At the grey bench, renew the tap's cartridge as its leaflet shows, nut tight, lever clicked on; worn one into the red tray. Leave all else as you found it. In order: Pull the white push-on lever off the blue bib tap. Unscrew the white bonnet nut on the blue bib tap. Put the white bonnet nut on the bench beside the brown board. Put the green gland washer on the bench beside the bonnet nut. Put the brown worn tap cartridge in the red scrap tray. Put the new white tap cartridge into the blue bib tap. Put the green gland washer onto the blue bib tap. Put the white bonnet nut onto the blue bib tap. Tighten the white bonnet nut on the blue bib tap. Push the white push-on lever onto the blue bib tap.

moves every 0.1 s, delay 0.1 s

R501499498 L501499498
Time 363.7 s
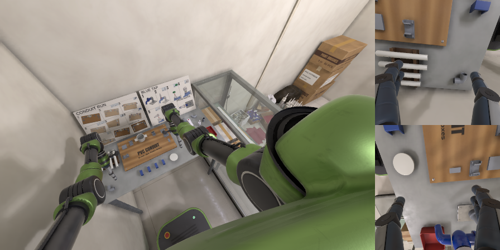C553 R481717384500600500452500587126t500425646i512574647m488574647e512631328 L384717331500600500548500412126t500575645i512426647m488426647e415631275

R501496498e498493503 L501496498e498493503
R501490498e498488503 L501490498e498488503
R501484499e498482503 L501484499e498482503
R501483498e498480504 L501483498e498480504
R501488498e498484504 Le498484504
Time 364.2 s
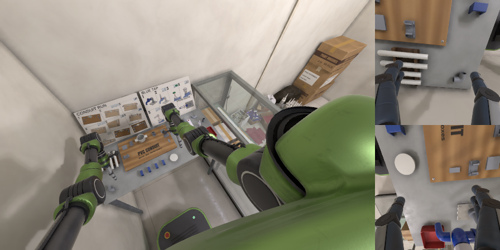C553 R481717384500600500452500587126t500425646i512574647m488574647e512631328 L384717331500600500548500412126t500575645i512426647m488426647e415631275

hold
hold
hold
R500492508503505501500t500503500i500497500m500497500 L497493507505500503500
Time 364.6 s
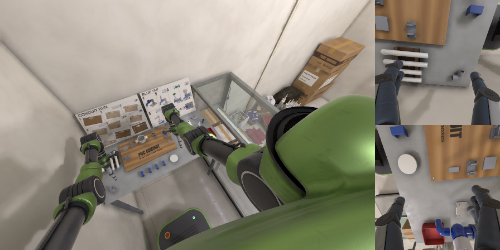C553 R481718384500600500452500587126t500425646i512574647m488574647e512631328 L384718331500600500548500412126t500575645i512426647m488426647e415631275

R500485519506511501500t500511500i500489500m500489500 L493488513510500506500
R502475531509519502500t500512500i500488500m500488500 L490480519515500508500
R504470538511525502500t500511499i500489499m500489499 L489475519518500510500
R508469538511530502500t500510499i500490499m500490499 L489468519520500511500
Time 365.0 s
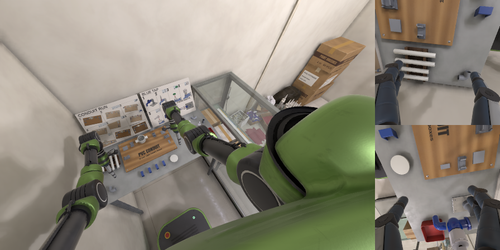C553 R481712392499600507465493593110t500436646i512563647m488563647e514630330 L381713336494599512548513413126t500575645i512426647m488426647e418637269

R511470535510531502500t500511500i500489500m500489500 L491464517520500511500
R515473530508531502500t500512500i500488500m500488500 L493460513520500511500
R517475525506531503500t500513500i500487500m500487500 L496459507519500510500
R519478520505531503500t500512500i500488500m500488500 L501463497518500510500
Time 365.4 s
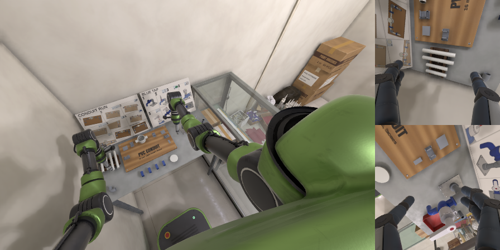C553 R484702405502598518502482598084t500449646i512550647m488550647e518630333 L378701343481592535544540420126t500575645i512426647m488426647e423645260

R521479516503532503500t500512500i500488500m500488500 L508470486516500509500
R522481512501532503500t500512500i500488500m500488500 L518488468511500506500
R522482509500532503500t500504500i500497500m500497500 L527506452
R522485504498531504500t500513498i500490499m500490499 L533520439501500500500
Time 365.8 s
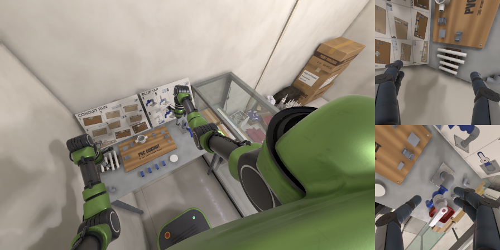C553 R491695411506598520539480590056t500463645i512536647m488536647e523631333 L381692337472582550540557428126t500575645i512426647m488426647e432653245

R522487500497531504500t500501500i500499500m500499500 L536526434498500499500
R523489495495531504500t500512498i500490499m500490499 L536525433497500498500
R521491492493531504500t500500501i500500501m500500501 L536522433496500498500
R518492491493527504500t500499500 L537517432496500498500
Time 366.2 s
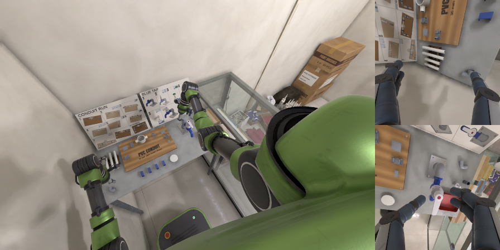C553 R500691411508599511574487566040t500472644i512529646m488529646e529634332 L394701312474584548541555427126t500575645i512426647m488426647e443658223

R514494491494522504500t500496501i500502500m500502500 L538513430496500498500
R509495493496514503500i500501500m500501500 L539508429496500498500
R505496495498508502500 L539504429496500498500
R502498497t500499500 L539498428496500498500
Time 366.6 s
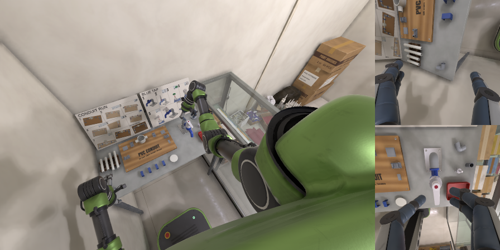C553 R504689409506600504586493550046t500468645i512531647m488531647e532636330 L406705291475586545542551425126t500575645i512426647m488426647e456656201

L539493428496500498500
L538488430496500497500
L536484434496500497500
L529484447497500498500
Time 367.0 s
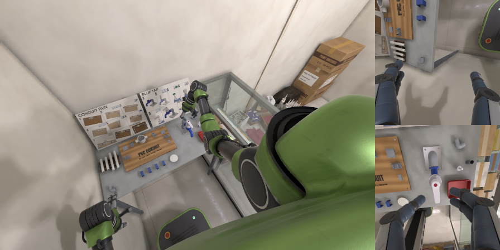C553 R504689409505600503587494549047t500467645i512532647m488532647e532636330 L420702267478589541543546422126t500575645i512426647m488426647e468648179

L521486462497500499500
L511492479
hold
hold
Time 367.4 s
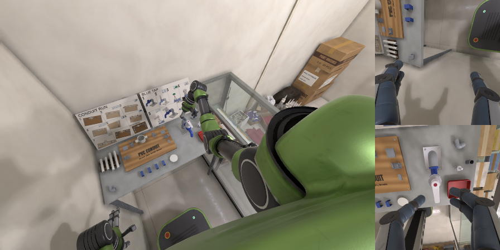C553 R503689409505600503587494549047t500467645i512532647m488532647e532636331 L426698254479590538543544421126t500575645i512426647m488426647e472642171

L500500499
hold
hold
hold
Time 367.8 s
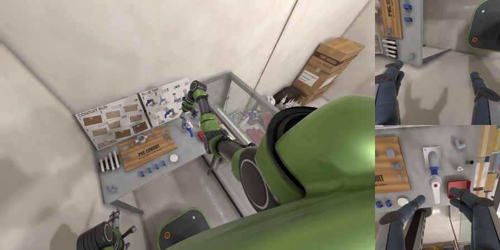C553 R504689409505600503587494549047t500467645i512532647m488532647e532636330 L427698254479590538543543421126t500575645i512426647m488426647e472642170

L500500498
R500498497 L500500497
hold
hold
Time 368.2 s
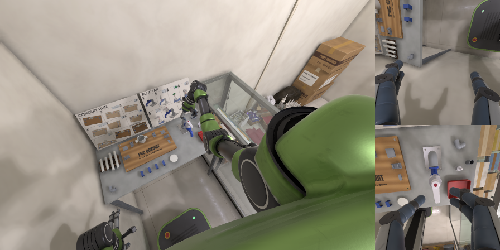C553 R504689408505600503587494549047t500467645i512532647m488532647e532637330 L427698254479590538543543421126t500575645i512426647m488426647e472641170

hold
R500510499t500502500i500497500m500497500
R500522500499501500500t500505500i500495500m500495500
R500529500i500495500m500495500
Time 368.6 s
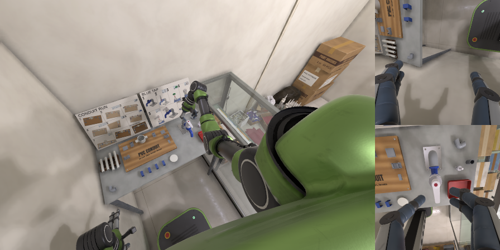C553 R504692408505600503587494549044t500469645i512530647m488530647e532637330 L427698253479590538543543421126t500575645i512426647m488426647e473641171

R500528500t500505500i500495500m500495500
R500524499t500505500i500495500m500495500
R500520499t500505500i500495500m500495500
R500512499t500505500i500495500m500495500
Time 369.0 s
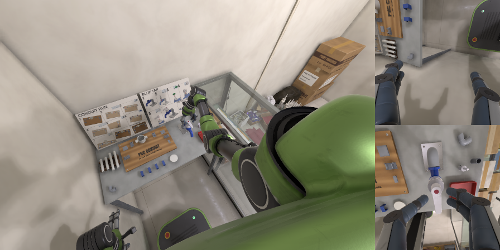C553 R504702408505600502587494548030t500476645i512523647m488523647e532636331 L427698253479590538543543421126t500575645i512426647m488426647e473641170

Rt500505500i500495500m500495500
Rt500505500i500495500m500495500
Rt500505500i500495500m500495500
Rt500505500i500495500m500495500
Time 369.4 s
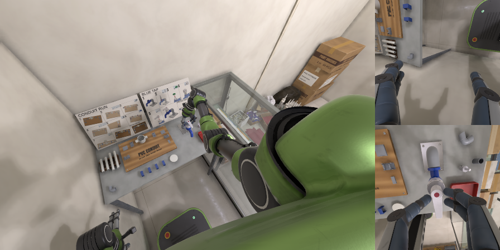C553 R504703409505600502587494548020t500481645i512518647m488518647e532636331 L427698253479590538543543421126t500575645i512426647m488426647e473641170

Rt500505500i500495500m500495500
Rt500499500i500499500m500495500
Rt500499500m500495500
Rt500511496i500490497m500492497
Rt500523490i500482493m500485493
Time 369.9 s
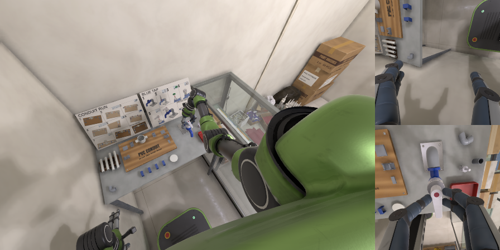C553 R504703409505600502587494548016t500482646i512517647m488514647e532636331 L427698253479590538543543421126t500575645i512426647m488426647e472641170

Rt500530484i500476489m500479489
hold
Ri500476489m500479490
hold
Rt500527486
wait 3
R500498500
hold
hold
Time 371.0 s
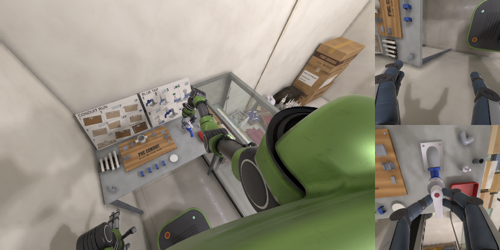C553 R503703409505600502587494548013t500484644i512516647m488513646e532636332 L427698253479590538543543421126t500575645i512426647m488426647e473641170

hold
R500495500
R500491500
R500484500
R500480499
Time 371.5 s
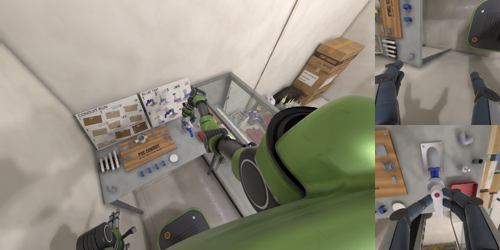C553 R503701409505600502587494548013t500484644i512516647m488513646e532636331 L427698253479590538543543421126t500575645i512426647m488426647e473641170

R500479498
R500481498
R500487498
R500493499
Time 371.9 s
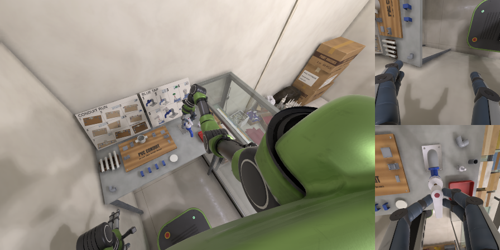C553 R503694409505600503587494548013t500484644i512516647m488513646e532636331 L427698253479590538543543421126t500575645i512426647m488426647e473641170

hold
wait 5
R500500498m500478489
hold
hold
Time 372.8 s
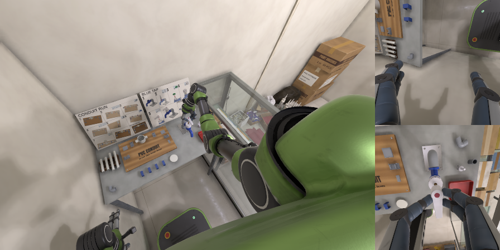C553 R503694409505600502587494548013t500484644i512516647m488513646e532636331 L427698253479590538543543421126t500575645i512426647m488426647e473641170

hold
R507499490502507501500
R515500480504514501500
R527501466507525502500
R535503456509533502500
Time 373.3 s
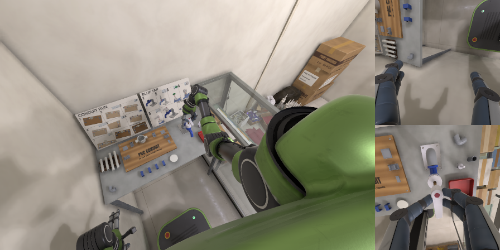C553 R506694405505600505592494539013t500484644i512516647m488513646e535643321 L427698253479590538543543421126t500575645i512426647m488426647e473641170

R540511449510538501500
R540521448511539500500
R535536454510535499500
R528548463508529499500 L500500500
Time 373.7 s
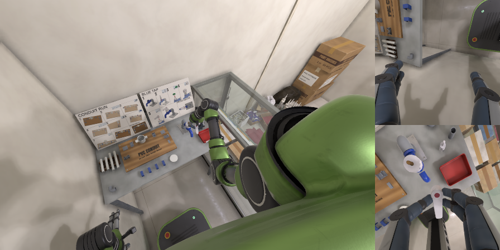C553 R519699389508599514600493495013t500484644i512516647m488513646e541656292 L427698254479590538543543421126t500575645i512426647m488426647e472641171

R518558476505519499500
R511563486503512499500
R506565493
R503563497
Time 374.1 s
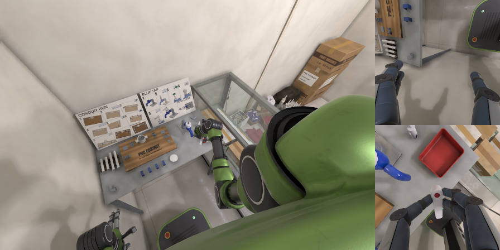C553 R526719382512598517596493471013t500484644i512516647m488513646e542658281 L427698254479590538543543421126t500575645i512426647m488426647e472641171

R501552498
R500538499501500500500t500526487i500475488
R500524499
R499516499
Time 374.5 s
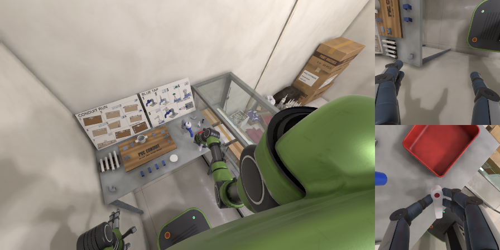C553 R527737381513598518595493471013t500484644i512516647m488513646e542658283 L427698254479590538543543421126t500575645i512426647m488426647e472641171

R499509499
hold
hold
hold
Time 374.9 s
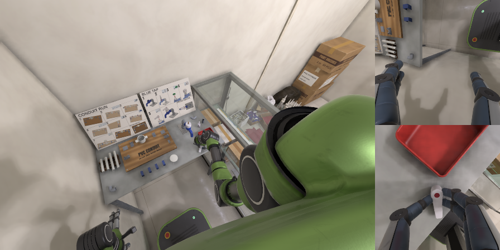C553 R526740381513598518595493471013t500484644i512516647m488513646e542658284 L427698254479590538543543421126t500575645i512426647m488426647e472641171

Rt500520491i500481492m500483492
Rt500507498i500493498m500494498
Rt500499500i500501500m500501500
Rt500498500i500502500m500502500
Rt500497500i500503500m500503500
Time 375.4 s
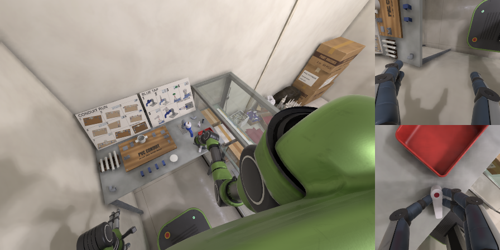C553 R526740381513598518595493471016t500482645i512517647m488515647e542658284 L427698254479590538543543421126t500575645i512426647m488426647e472641171

Rt500497500i500504500m500504500
Rt500487500i500512500m500514500
Rt500480500i500519499m500521500
Rt500478500i500521499m500524500
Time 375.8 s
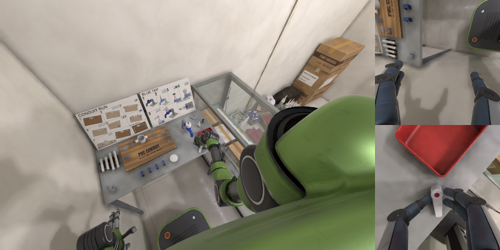C553 R526740381513598518595493471032t500475645i512524647m488522647e542658284 L427698254479590538543543421126t500575645i512426647m488426647e472641171

Rm500517500
Ri500509500
hold
R500497499
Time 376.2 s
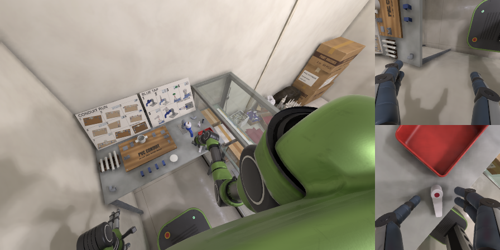C553 R526740381513598518595493471068t500457645i512542647m488542647e542658284 L427698254479590538543543421126t500575645i512426647m488426647e472641171

R500488499
R500477499
R500460500
R500446501
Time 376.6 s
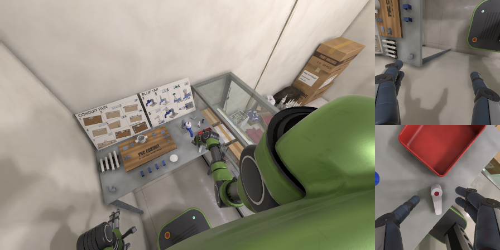C553 R526735381513598518595493471070t500456645i512543647m488543647e542658282 L427698254479590538543543421126t500575645i512426647m488426647e472641171

R497437504499501500500
R493436509498502499500
R484438519495504499500
R476444529493506499500
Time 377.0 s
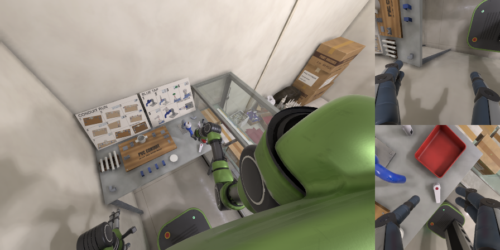C553 R525714383513598517595493469070t500456645i512543647m488543647e542658284 L427698254479590538543543421126t500575645i512426647m488426647e472641171

R467455542491508499500
R460468550489509499500
R456481555488510499500
R456490554488510500500
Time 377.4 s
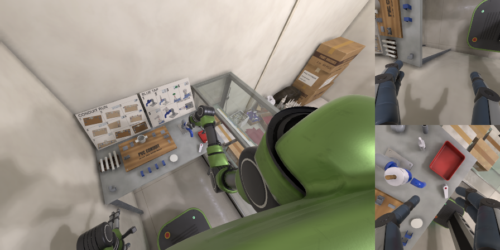C553 R513700397515599505591487462070t500456645i512543647m488543647e536651307 L427698254479590538543543421126t500575645i512426647m488426647e472641171

R467500540491508500500
R479506524495505500500
R491508509
R497505503
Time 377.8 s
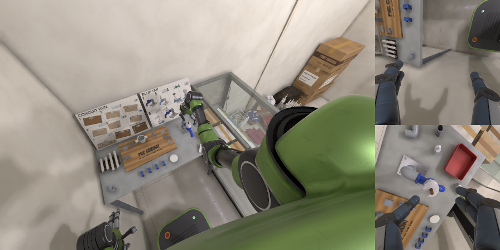C553 R503700410516598492588482455070t500456645i512543647m488543647e530642322 L427698253479590538543543421126t500575645i512426647m488426647e473641170

hold
hold
hold
hold
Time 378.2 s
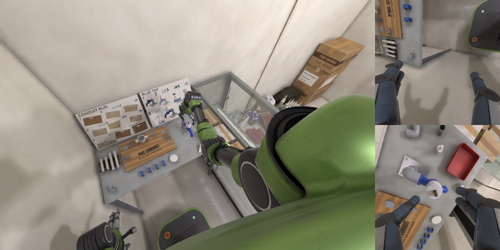C553 R502701411516598492588482455070t500456645i512543647m488543647e530642323 L427698254479590538543543421126t500575645i512426647m488426647e472641171

hold
R500508499500501501500t500505500i500496500m500496500
R500516499i500495500m500495500
R500521499t500505500
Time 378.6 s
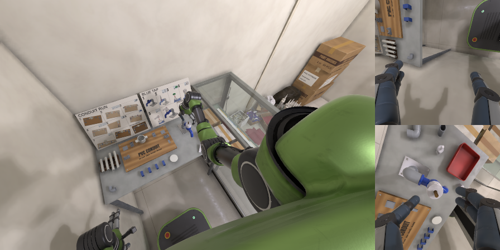C553 R502703411515599492587483454067t500458645i512542647m488542647e530641323 L427698253479590538543543421126t500575645i512426647m488426647e472641170

R500520500t500505500i500495500m500495500
R499518500t500505500i500495500m500495500
R500515499t500505500i500495500m500495500
R500510499t500505500i500495500m500495500
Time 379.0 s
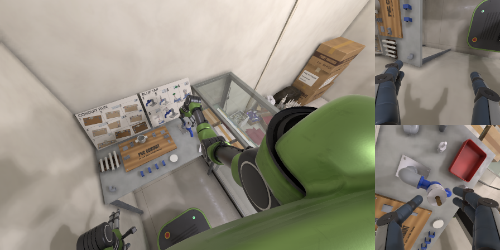C553 R502710411515599492587483454055t500464645i512536647m488536647e530641324 L427698253479590538543543421126t500575645i512426647m488426647e472641170

Rt500505500i500495500m500495500
Rt500505500i500495500m500495500
R500498499500500500500t500505500i500495500m500495500
Rt500505500i500495500m500495500
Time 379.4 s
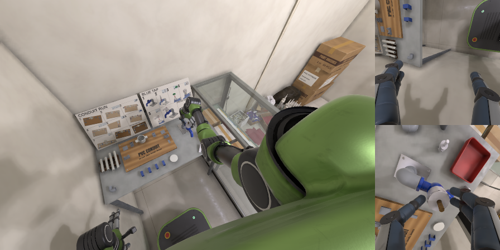C553 R502712411515599492587483454044t500469645i512531647m488531647e530641324 L427698253479590538543543421126t500575645i512426647m488426647e472641170

R500499499t500505500i500494500m500494500
Rt500500501i500494500m500494500
Rt500499500i500495500m500494500
Rt500506499i500496499m500495499
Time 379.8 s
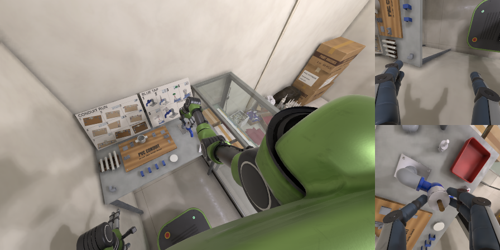C553 R502712411515599492587483454037t500472646i512526647m488526647e530641325 L427698253479590538543543421126t500575645i512426647m488426647e472641170

Rt500519494i500488496m500488496
Rt500529488i500481493m500480493
Rt500531486i500478492m500478491
Ri500477492m500477491
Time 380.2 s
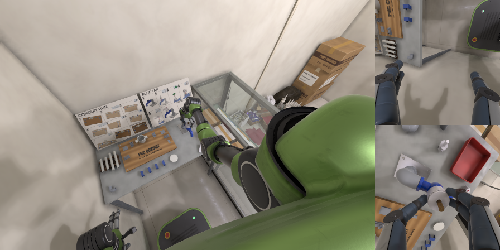C553 R502712411515599492587483454032t500475645i512524646m488524647e530640324 L427698253479590538543543421126t500575645i512426647m488426647e472641170

R500498498500496500500t500529488m500476491
R500498498500488500500t500528488
R500498498500475500500
R500498497500460500500
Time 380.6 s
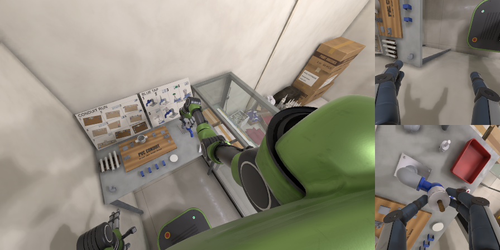C553 R502712411516599493591483461032t500475644i512524646m488524647e530640325 L427698253479590538543543421126t500575645i512426647m488426647e472641170

R500498497500448500500
R501498497500441500500
R501498497499438500500
R502498497499437500500
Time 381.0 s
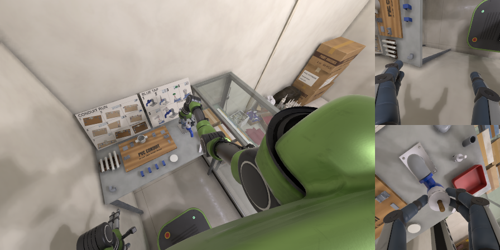C553 R502712411517598506594482530032t500475644i512524646m488524647e529636330 L427698253479590538543543421126t500575645i512426647m488426647e472641170

R502498497499436500500
R502498497499436500500
R503498498499436500500
R503498498499436500500
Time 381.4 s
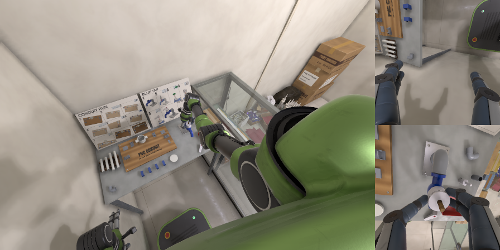C553 R502712410510598514555483582032t500475644i512524646m488524647e527630337 L427698253479590538543543421126t500575645i512426647m488426647e473641170

R503498499500436500500
R503498499500437499500
R503498500500437499500
R503498500500436499500
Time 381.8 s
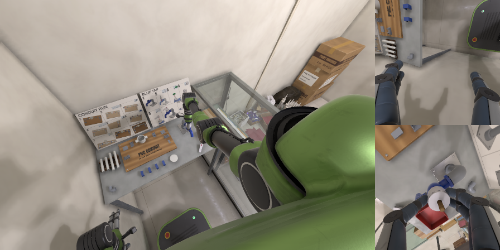C553 R502712410497599517482483597032t500475644i512524646m488524647e524626339 L427698253479590538543543421126t500575645i512426647m488426647e472641170

R502498501500436500500
R502498501501436500500
R502498501501436499500
R501498501501436499500
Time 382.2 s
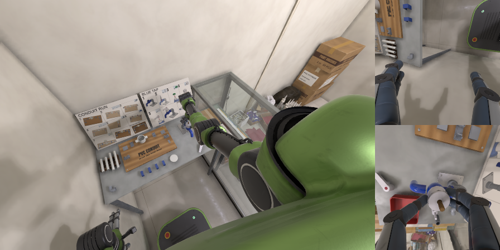C553 R503712410485598510420483557032t500475644i512524647m488524647e522630335 L427698253479590538543543421126t500575645i512426647m488426647e472641170

R500498501501436499500
R500498501500436500500
R500498501501436500500
R499498501501436500500
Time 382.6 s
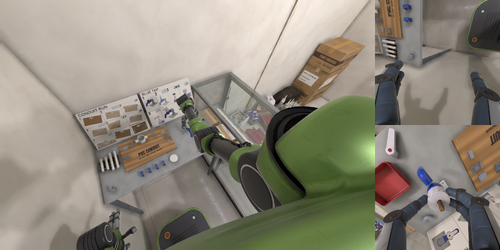C553 R503712411483598497403483484032t500475644i512524647m488524647e523636329 L427698253479590538543543421126t500575645i512426647m488426647e472641170

R499498501501438500500
R499498500501440500500
R499498500501448500500
R499498499501459500500
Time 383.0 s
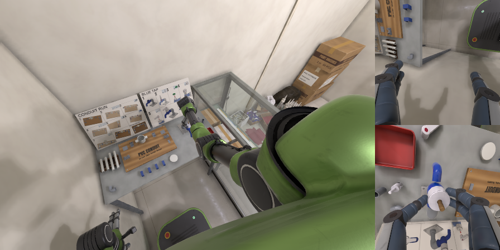C553 R503712411490599486439483422032t500475644i512524647m488524647e525640324 L427698253479590538543543421126t500575645i512426647m488426647e472641170

R499498499500474500500
R499498499500487500500
hold
hold
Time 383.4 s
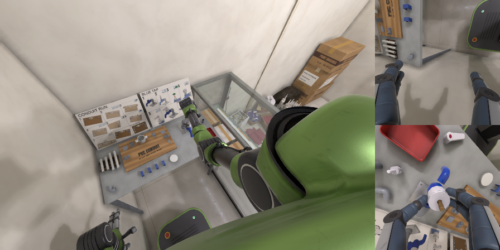C553 R503712411494599484466483408032t500475644i512524647m488524647e526641322 L427698253479590538543543421126t500575645i512426647m488426647e472641170

hold
Rt500515495i500488496m500487496
Rt500501500i500499500m500499500
Rt500499500i500501500m500501500
Rt500498500i500503500m500503500
Rt500497500i500503500m500504500
Ri500503500
Rt500498500
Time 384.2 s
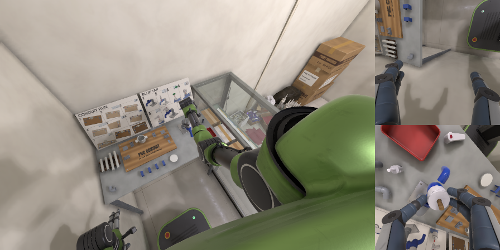C553 R502711411494599484466483408039t500471645i512527647m488528647e526641323 L427698254479590538543543421126t500575645i512426647m488426647e472641170

Ri500503500m500502500
hold
Rt500499501
R501500498500504500500
R501500498500512500500
R501499498500525500500t500499500
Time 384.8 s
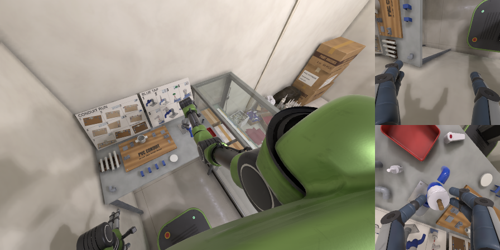C553 R503712411494599484461483409044t500469646i512531647m488530647e526641323 L427698254479590538543543421126t500575645i512426647m488426647e472641170

R501499498500540500500
R501499498500554500500
R502499498500563500500
R502499498500568500500
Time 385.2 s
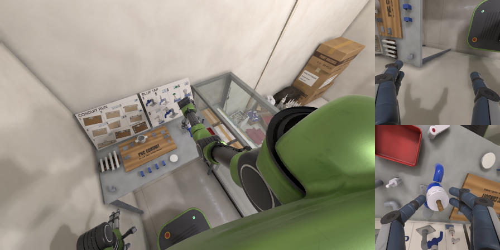C553 R503712411486598489424482437045t500468646i512531647m488530647e524638326 L427698254479590538543543421126t500575645i512426647m488426647e472641170

R501498498500570499500
R501498498500570499500
R500499497500570499500
R500499497500570500500
